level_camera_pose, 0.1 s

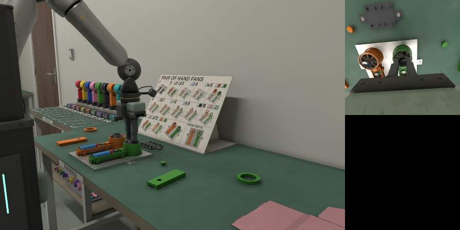R -141 234 898, 0 100 0, 65 0 -76, 20. Base. Camera 304, 0 18 98, 100 1 0
R465558475500600500565500424020 B500500500

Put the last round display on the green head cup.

R465559475500600500565500424035
